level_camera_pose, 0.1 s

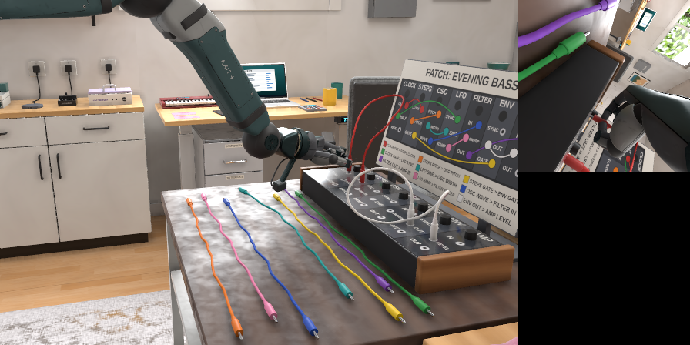R 206 293 1085, 95 29 -8, 8 0 100, 0, tips 17 37 106, 19 55 108, 6 45 62. Camera 1188, 0 28 96, 100 1 0
R551573521595529492508500600000t500500500i500500500m500500500

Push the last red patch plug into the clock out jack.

R551576521595530492508500600000t504520487i505480484
